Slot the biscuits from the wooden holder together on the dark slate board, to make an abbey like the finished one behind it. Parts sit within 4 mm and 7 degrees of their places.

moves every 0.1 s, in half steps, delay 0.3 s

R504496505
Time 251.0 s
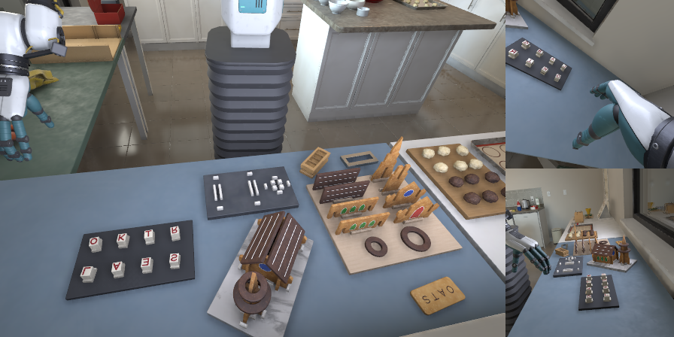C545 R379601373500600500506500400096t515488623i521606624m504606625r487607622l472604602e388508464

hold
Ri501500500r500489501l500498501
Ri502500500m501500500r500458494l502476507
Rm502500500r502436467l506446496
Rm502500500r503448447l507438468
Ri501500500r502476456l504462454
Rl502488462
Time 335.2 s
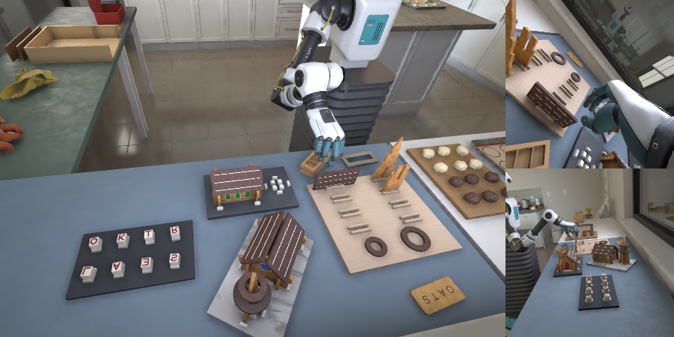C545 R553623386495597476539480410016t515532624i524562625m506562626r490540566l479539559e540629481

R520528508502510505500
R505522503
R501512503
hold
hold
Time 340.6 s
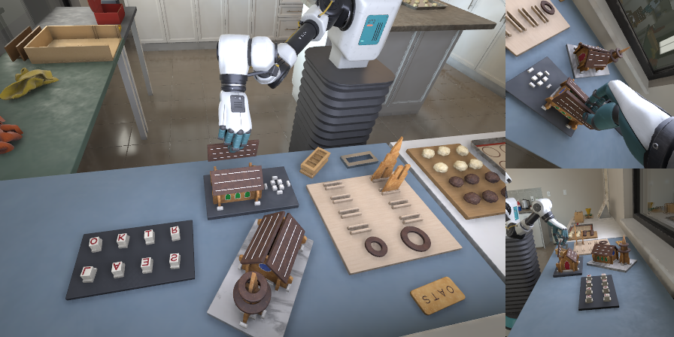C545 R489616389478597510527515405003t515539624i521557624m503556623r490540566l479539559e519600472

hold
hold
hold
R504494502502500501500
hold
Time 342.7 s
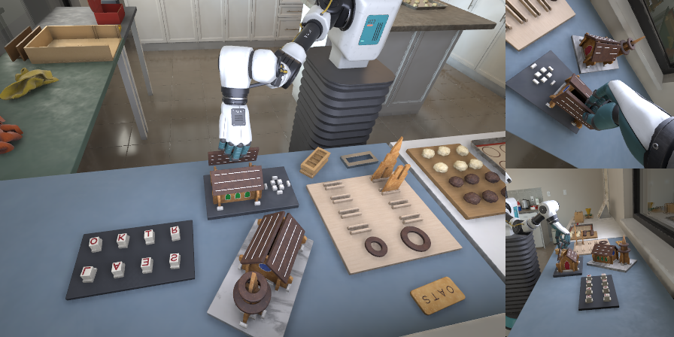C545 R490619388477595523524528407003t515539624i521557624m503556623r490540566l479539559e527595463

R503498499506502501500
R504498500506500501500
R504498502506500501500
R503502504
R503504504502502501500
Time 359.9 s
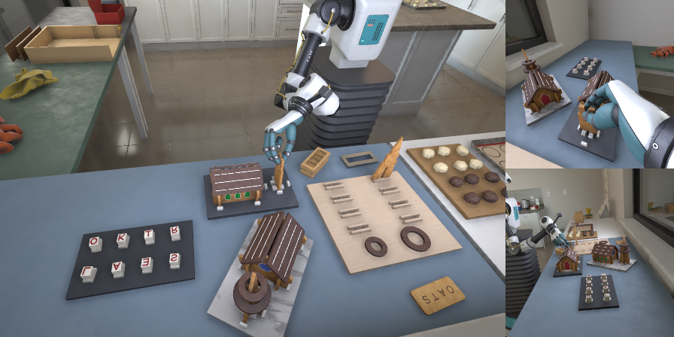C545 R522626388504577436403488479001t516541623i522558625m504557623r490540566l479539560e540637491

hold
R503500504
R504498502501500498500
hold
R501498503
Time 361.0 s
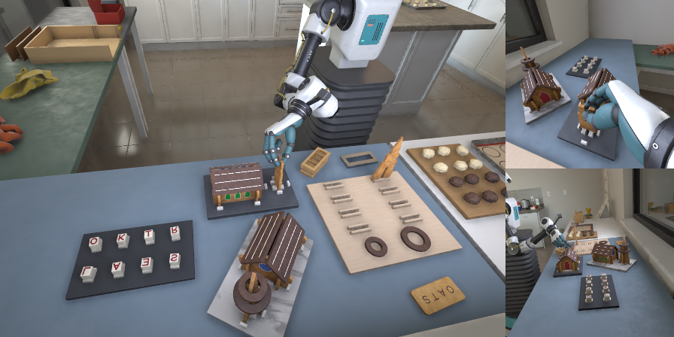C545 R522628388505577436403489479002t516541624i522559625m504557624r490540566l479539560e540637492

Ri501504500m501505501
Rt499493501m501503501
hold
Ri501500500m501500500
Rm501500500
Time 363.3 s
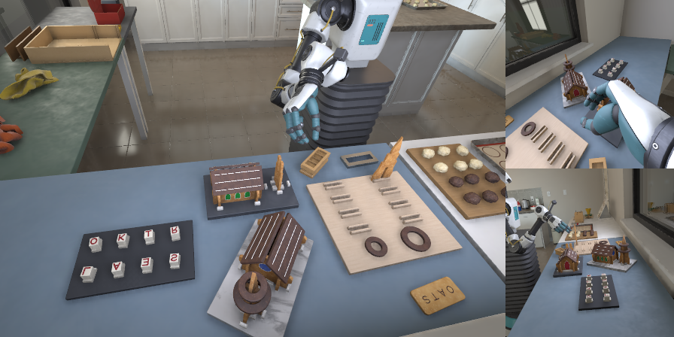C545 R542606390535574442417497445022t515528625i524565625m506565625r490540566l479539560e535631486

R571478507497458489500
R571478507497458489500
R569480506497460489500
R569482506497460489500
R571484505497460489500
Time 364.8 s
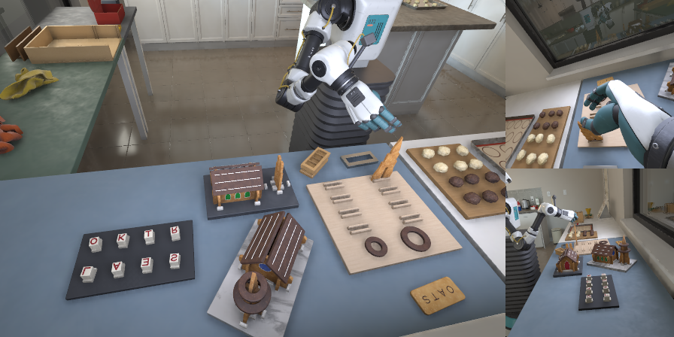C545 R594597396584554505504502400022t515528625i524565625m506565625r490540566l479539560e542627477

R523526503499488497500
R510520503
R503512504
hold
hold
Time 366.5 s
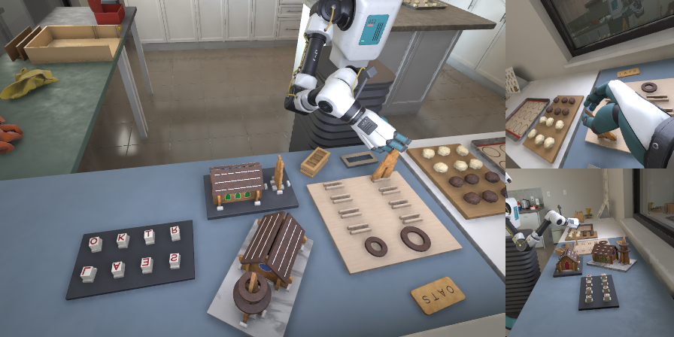C545 R603614397585550518521500402011t516536623i524563625m506562624r490540564l479539558e549632480

Rt500502500i500498500m500498500r499501499l500501499
Rt501506499m500497499r500500497
Rt500494502i501500501m500501501r500500502l500500502
Rt499491502r500500502l500500502
Rt499491502r500500502
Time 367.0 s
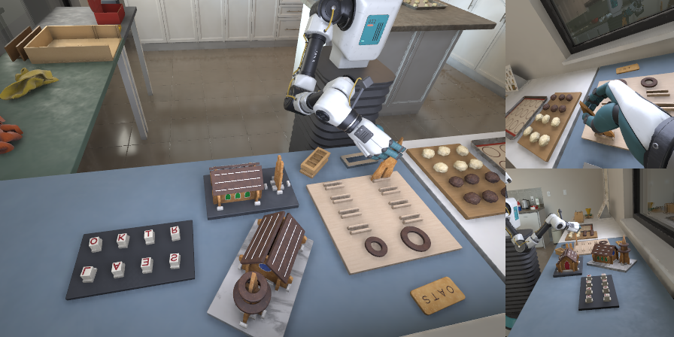C545 R603619397585550518521500402007t516539622i523561624m506561624r490540563l479540557e549635483

Rt499496500r500500501l500500501
Rt500499500
hold
Rt500505500i498495499m499495498
hold
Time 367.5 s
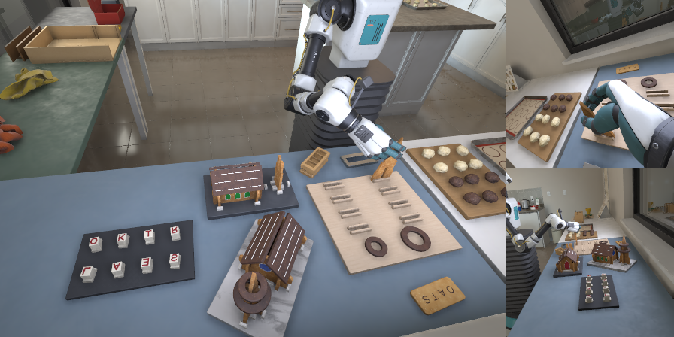C545 R603619397585550518521500402017t515531624i524562626m506562625r490540565l479540559e549635483

Rt500505500i498495499m499495498
Rt501506499i499495498m499496498
Rt501507499i499495498m499496498
Rt501507499i499495498m499496499
Rt501508498i499495498m499496499
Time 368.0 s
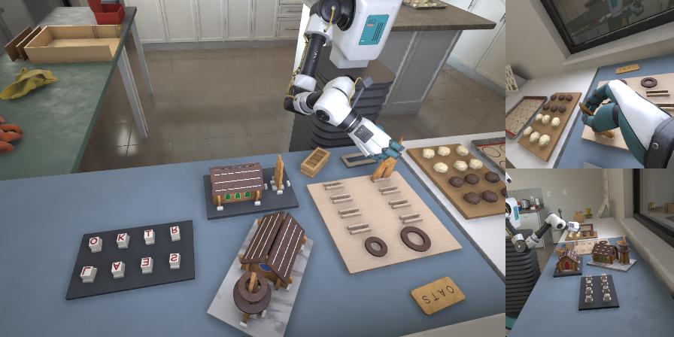C545 R603619397585550518521500402006t515536624i522556624m505557623r490540566l478539559e549635483

Rt501510497
Rt500511497m500495498
Rt500511496
Rt500512496i500495498
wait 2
R502492501
R502484501
R499466502
R491452504
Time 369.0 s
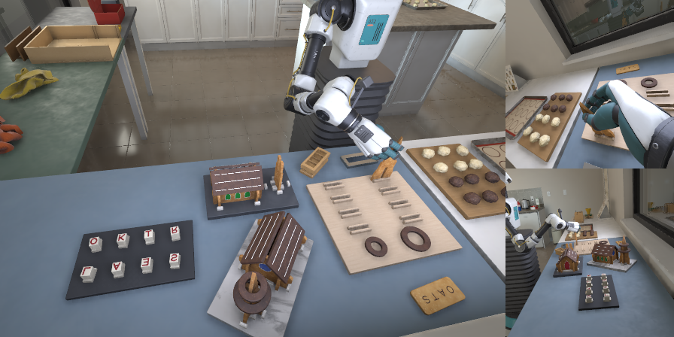C545 R603619397585550518521500402003t515538624i521555624m503555623r490540566l478539559e549634483

R465436507498498499500
R435430509
R409434511497500501500
R398442515
R393448515498500499500
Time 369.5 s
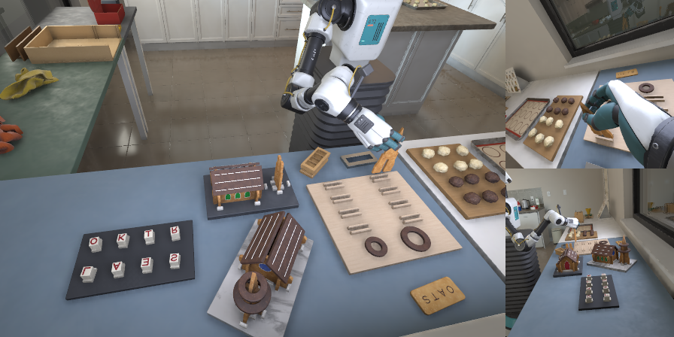C545 R599609397585550519522499402003t515538624i521556624m503555623r490540566l478539559e545631480

R392452514
R390456513498500499500
R390460513
R387462514498500499500
R387462514498500499500
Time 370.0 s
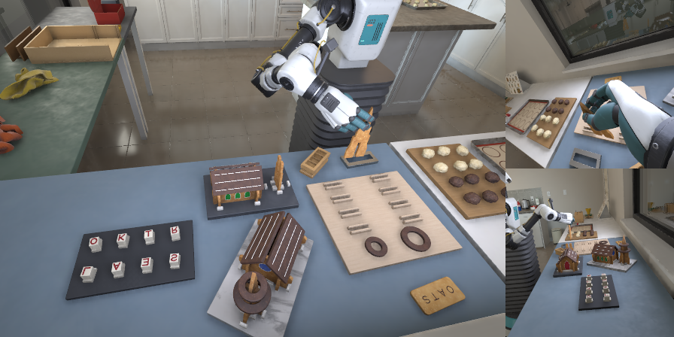C545 R571596400585550518522498402003t515538624i521556624m503555623r490540566l478539559e513611486

R387464514
R389464515498500499500
R389468515498500499500
R392468514
R404472511497500501500
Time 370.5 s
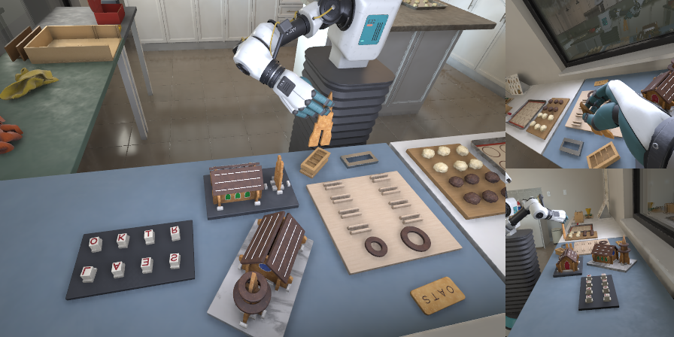C545 R545589402585550517521497402003t515538624i521556624m503555623r490540566l478539559e500596493

R422478512
R446486508
R467490508
hold
R497494505
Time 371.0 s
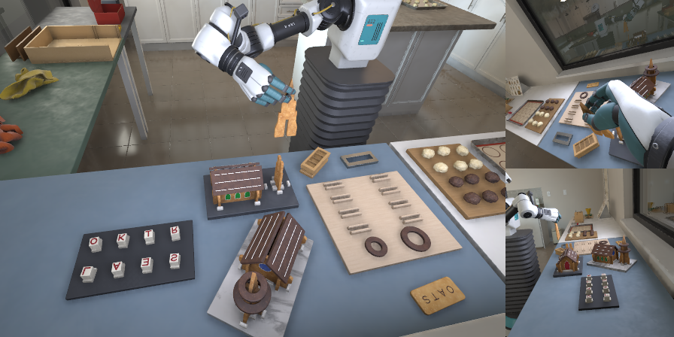C545 R522583404585550515521495402003t515538624i521556624m503555623r490540566l478539559e498587493

hold
hold
hold
B503500500
B512498501
R504498500 B524496502
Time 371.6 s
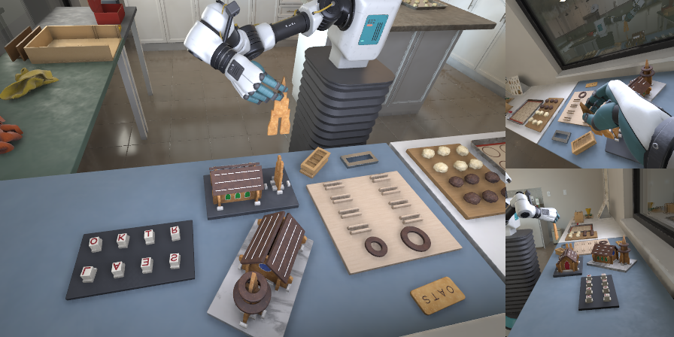C545 R518582404585550516521495402003t515538624i521556624m503555623r490540566l478539559e498587492

B533495502
B536495502
B530496502
B520498501
hold
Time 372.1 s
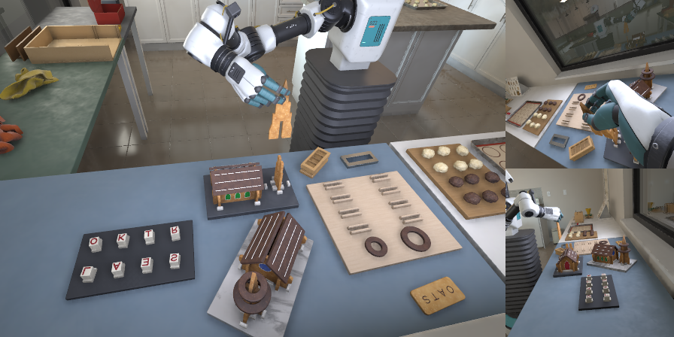C545 R519582397585550516521495402003t515538624i521556624m503555623r490540566l478539559e499587482

hold
hold
hold
hold
hold
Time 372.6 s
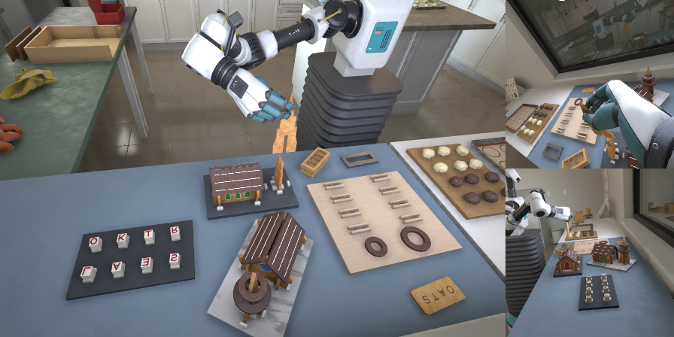C545 R521581387585550516522495403003t515538624i521556624m503555623r490540566l478539559e499586475

hold
hold
hold
R502500505
R502508505
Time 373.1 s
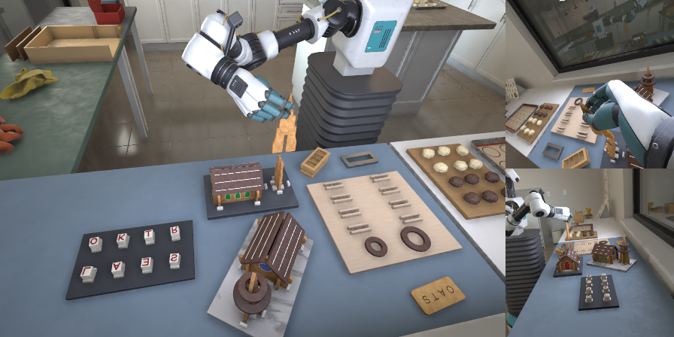C545 R521582386585550516522495402003t515538624i521556624m503555623r490540566l478539559e500587474

R502516505
R501518507
R501516507
R502510505
hold
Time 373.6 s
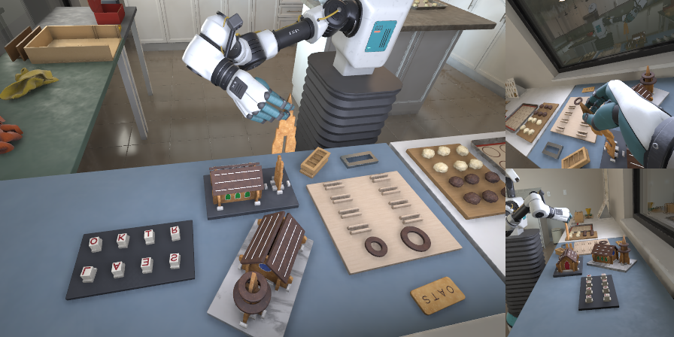C545 R520584387585550516522495402003t515538624i521556624m503555623r490540566l478539559e499587475

hold
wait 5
R504496505
hold
R503496504
hold
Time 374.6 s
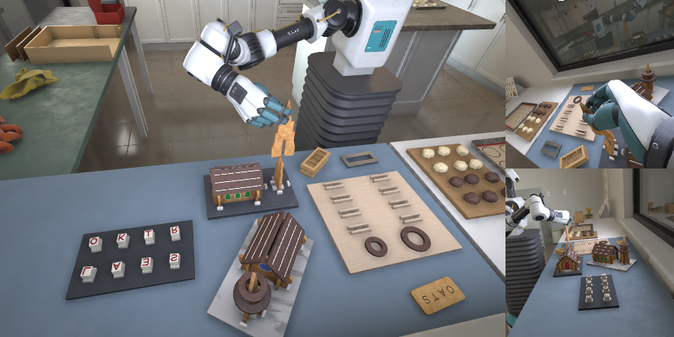C545 R520587387585550516522495402003t515538624i521556624m503555623r490540566l478539559e498587476

hold
R504500502502500501500
R504504500505498503500
R504508500
R503510499
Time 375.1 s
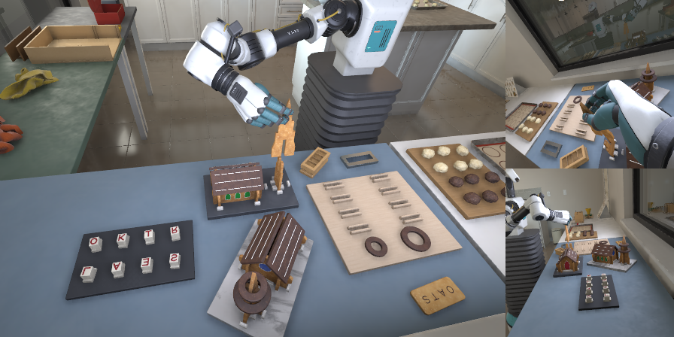C545 R520587387585550516522495402003t515538624i521556624m503555623r490540566l478539559e498587476

R504508502
hold
hold
hold
R503496504499500502500
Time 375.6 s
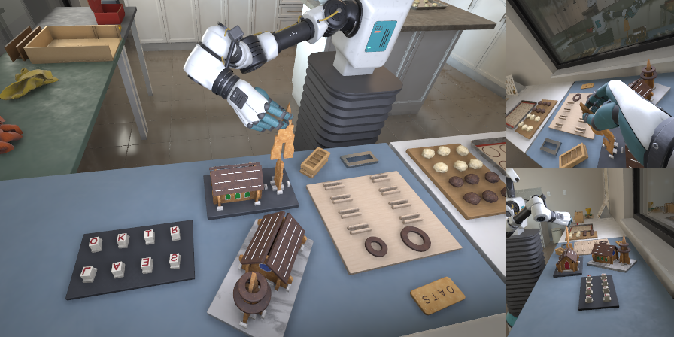C545 R521589386584551518522498403003t515538624i521556624m503555623r490540566l478539559e500589474

R500498504
R500502504501498503500
R500506504
R503508504
R503510504
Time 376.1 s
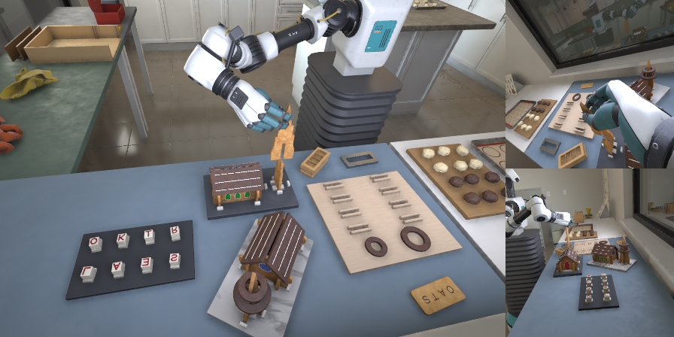C545 R520590387584551519523498403003t515538624i521556624m503555623r490540566l478539559e500589474

R503510504
R503508504
R503508504
R503508504
R503508504
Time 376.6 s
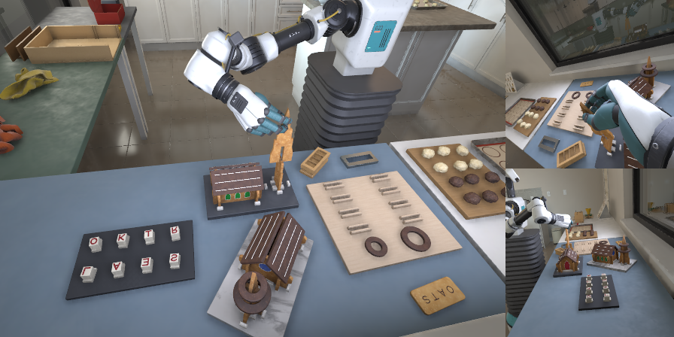C545 R520593387583552519523499403003t515538624i521556624m503555623r490540566l478539559e500590474

R503508504
R503508504
R503510504
R503510504
R503510504
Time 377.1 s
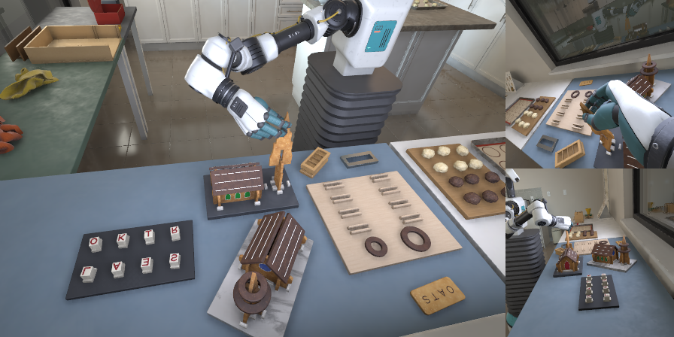C545 R520596387583552519523499403003t515538624i521556624m503555623r490540566l478539559e500590475

R503508504
R503508504
R503508504
R503508504
R501508503
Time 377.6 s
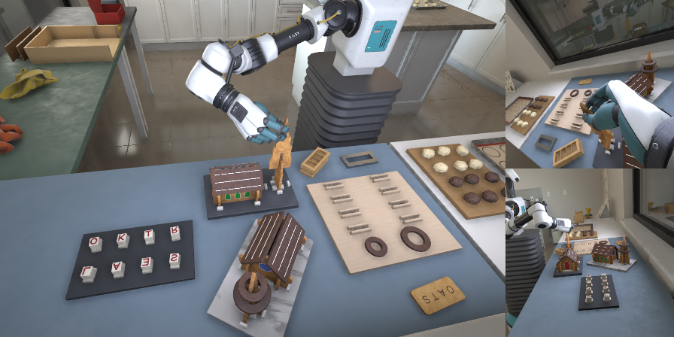C545 R520599387583552519523499403003t515538624i521556624m503555623r490540566l478539559e500591476

R501510503
R503510504
R503510504
R503508504
R503508504
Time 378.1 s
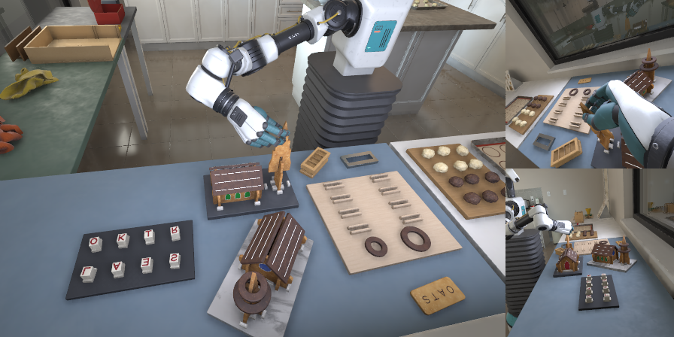C545 R520602387583552519523499403003t515538624i521556624m503555623r490540566l478539559e500592476

R503508504
R503508504
R503508504
R503508504
R503508504
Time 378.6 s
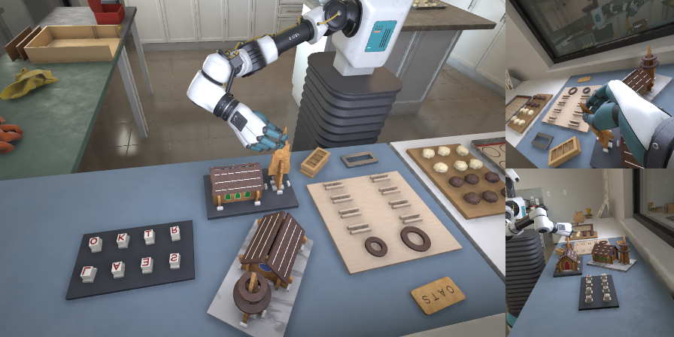C545 R520605387583552519523499403003t515538624i521556624m503555623r490540566l478539559e500593476

R503508504
R503508504
R503508504
R503510504
R501510503
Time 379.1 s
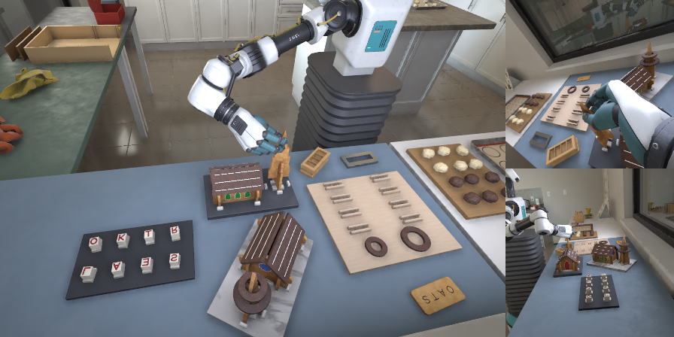C545 R520608387583552519523499403003t515538624i521556624m503555623r490540566l478539559e500594476

R501510503
R503508504
R504508505
R503508504
R503508504
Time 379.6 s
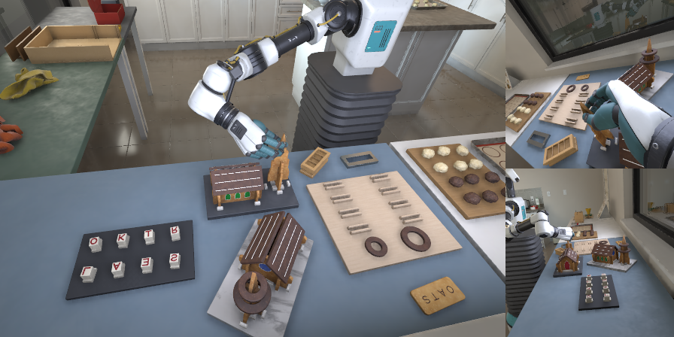C545 R520611387583552519523499403003t515538624i521556624m503555623r490540566l478539559e501595476

R503508504
R503508504
R503508504
R501508503
R501508503
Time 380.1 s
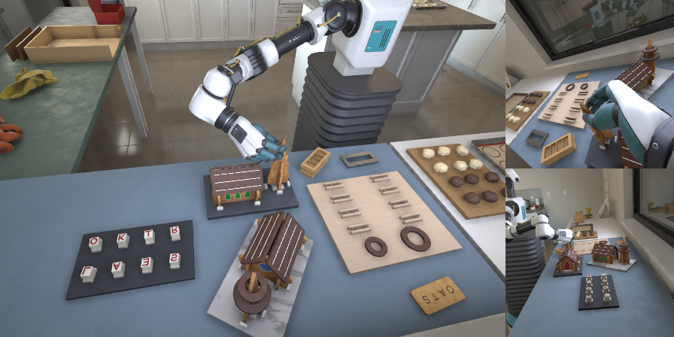C545 R521614387583552519524499403003t515538624i521556624m503555623r490540566l478539559e501596476

R503506504
R503506504
R503504504
R503502504
hold
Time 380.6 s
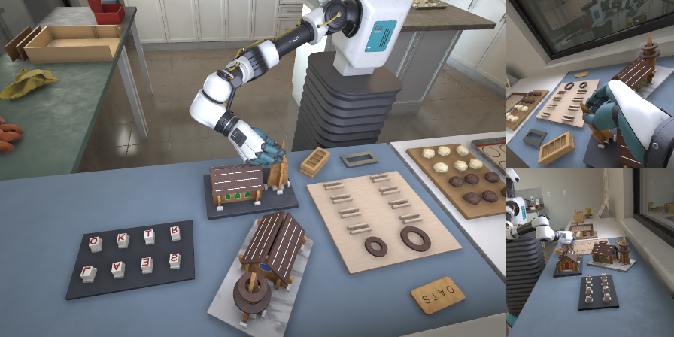C545 R520617387583552519523499403003t515538624i521556624m503555623r490540566l478539559e502597476

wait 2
Rt500506498i500496498m500496498
Rt500502500i500499500m500499500
Rt500499500i500501500m500501500
Rt500497500i500503500m500504500
Rt500496499i500505500m499505500
Rt500491499i501509501m501509501
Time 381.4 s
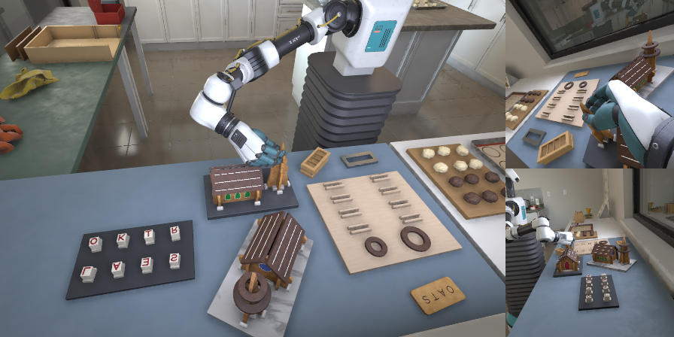C545 R520618387583552519523499403004t515537625i521556624m503555623r490540566l478539559e502598476

Rt500493500i501506501m502506502
Ri502503501
R503494504i501501501m502501501
R503488504
R503478504
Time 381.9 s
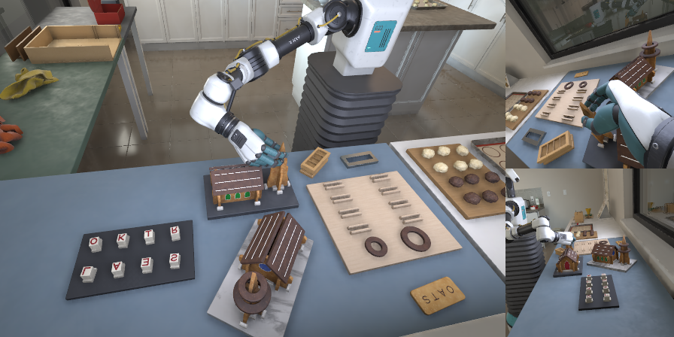C545 R520618387583552519523499403021t515529624i522564625m504564625r490540566l478539559e502598476

R501462503
R501448503m500501500
R503440504
R504442505
R503454504
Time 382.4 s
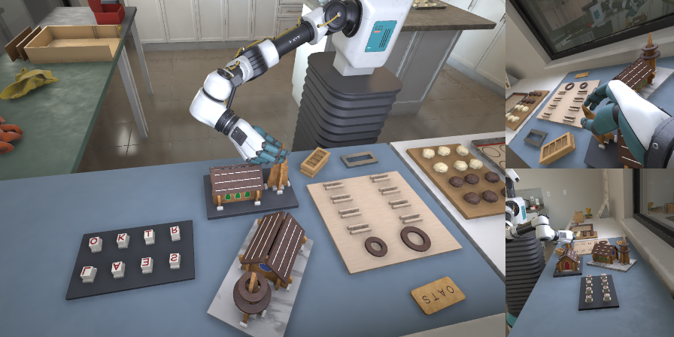C545 R520615387583552519524499403022t515528624i523565626m506565625r490540566l478539559e501597476

R501466503
R501482503
R503490504
hold
hold
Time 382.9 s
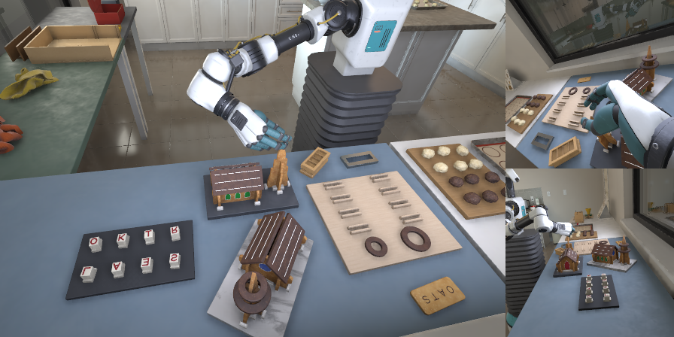C545 R520604387583552519523499403023t515528624i523565626m506566625r490540566l478539559e500593476

hold
Rt500499500i501502500
Rt500491501i501512502m500506501r500500503l501499501
Rt500477502i500526502m500519503r499502527l502497513
Rt501469501i498531500m499530502r496527551l499509538
Rt501469497i497528496m498532499r497554551l493541547
Rm498522497r497563528l491565529
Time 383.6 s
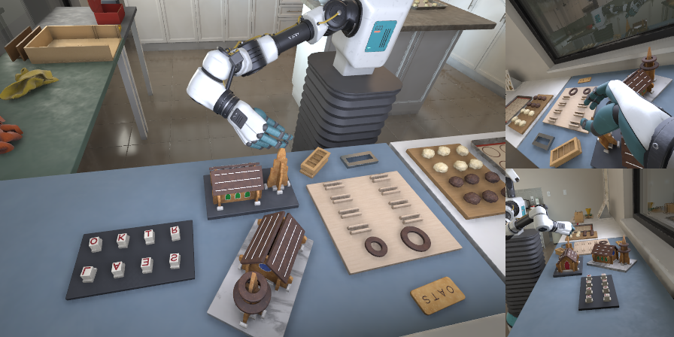C545 R520603387583552519523499403041t514519626i524578628m506572627r490539573l480538563e500592476

Rm499512498r501536507l494554506
Rm500505499r501517498l499525495
Rr501508499l500509495
Rr500507499
Rl500505497
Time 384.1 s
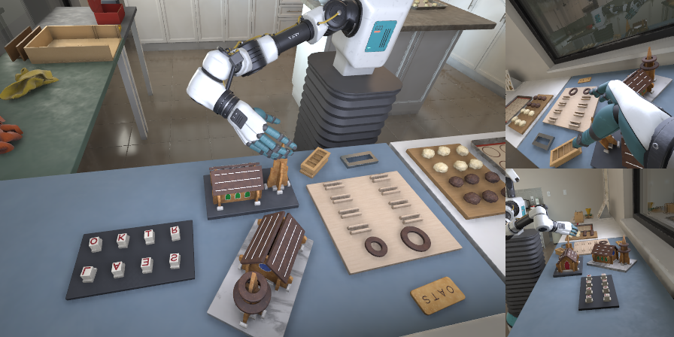C545 R520603387583552519523499403096t515488623i521602626m504606626r488600623l472599605e500592476

hold
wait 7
R510498498498500504500t500508502i500499500m500495500r500495500l500497502
R522500493497500505500i500498500
R541506485495496511500m500495500
R559510477492494516500m500495500r500496500
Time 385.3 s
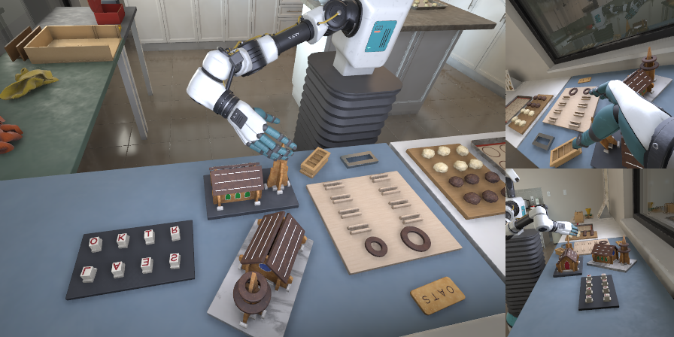C545 R521603386583552519523499403096t515489623i521601626m504606625r488606622l473601604e500592476

R580514467490492524500i500503498r500496500
R593518458488492528500i500504498
R602522454487492529500t500502500i500507498m499500500
R605524453486492531500t500506501i500505499m500499500
R605524453486492531500t500500499i500503498
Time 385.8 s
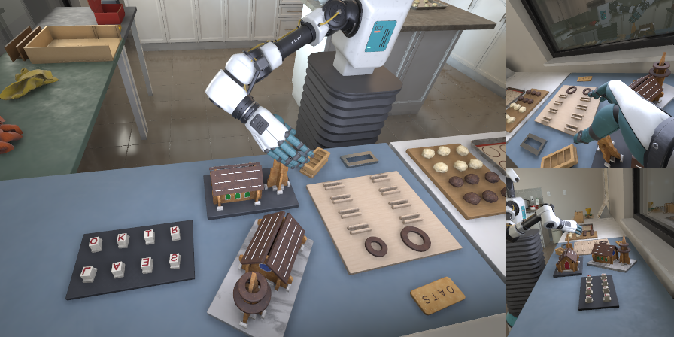C545 R535607380573565519529496404086t515496625i521595627m504598625r488598622l473599605e507600469

R604526455486490531500
R604528455486490531500i500498499
R604528455485490533500
R602530454485492533500
R602530456486492531500
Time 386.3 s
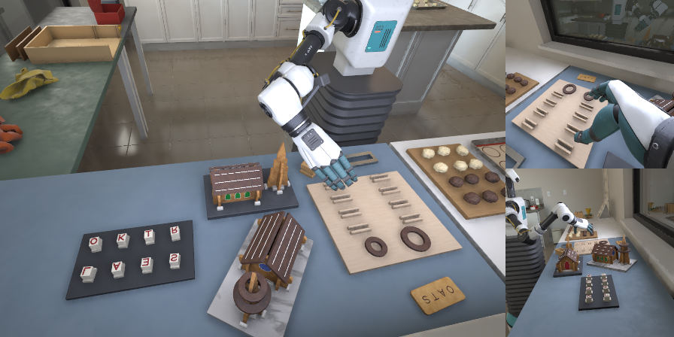C545 R557614369555582516536494407086t515497624i521598625m504597625r488598622l473599605e525610457

R602534456486490531500
R602536456486490531500
R602538456486492531500
R599540456486492531500
R595544459487492529500
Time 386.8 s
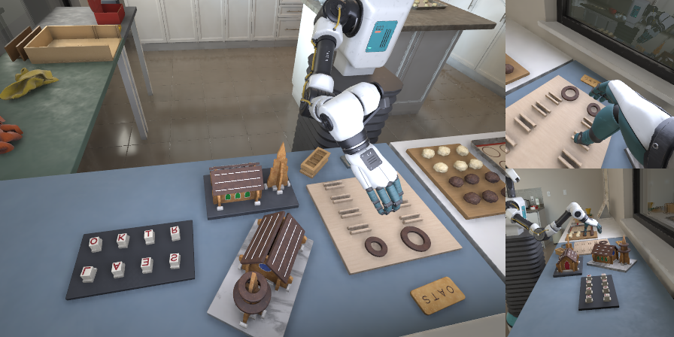C545 R583624356529595509546494412086t515496624i521597625m504597625r488598622l473599605e562615443

R590550461488492528500
R575550469488494523500
R557548477491496518500
R531540487493498510500
R514530494495500504500
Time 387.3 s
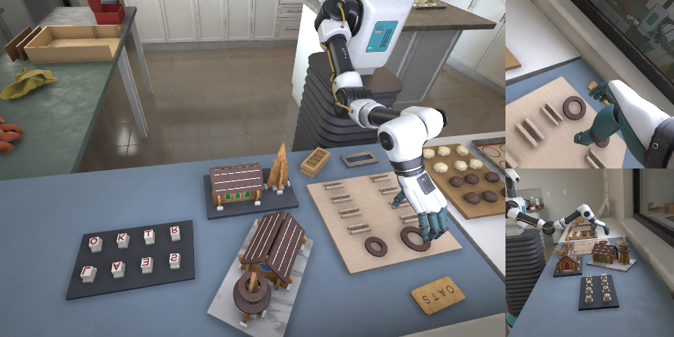C545 R605636346506600501553498416086t515496624i521597625m504597625r488598622l473599605e585609441

R503520499
R502510501499500502500
hold
hold
R501496503
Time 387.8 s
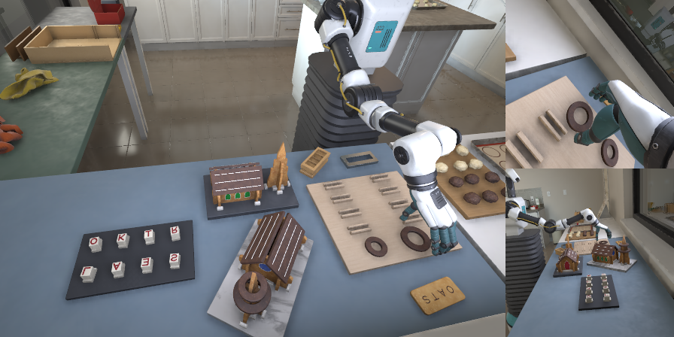C545 R609643343501600498554498416086t515496624i521597625m504597625r488598622l473599605e589608441

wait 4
R500498504
R498502504
R498506504
R501506503
R501506503
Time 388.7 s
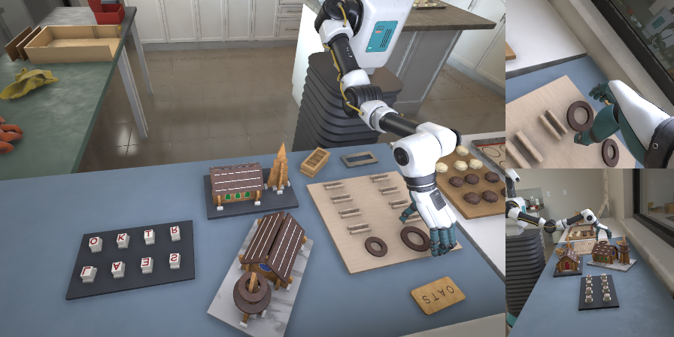C545 R609644343501600498555498416086t515496624i521597625m504597625r488598622l473599605e589608442

R501506503
R501508503
R503508504
R503508504
R503506504
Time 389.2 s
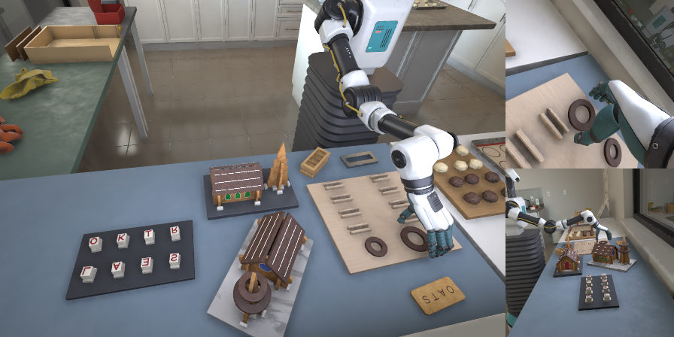C545 R608646343501600498555498416086t515496624i521597625m504597625r488598622l473599605e589609442

R501506503
R501504503
R501502503
hold
hold
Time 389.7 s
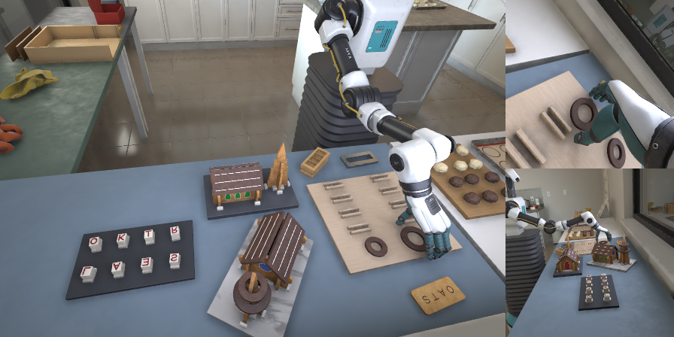C545 R609648343501600498555498416086t515496624i521597625m504597625r488598622l473599605e589610442

hold
Rt501511501i501494501m500494500
hold
Rt501510501i501494501m500494500
Rt502511500i500495500m500494499
Rt502512500m500495500
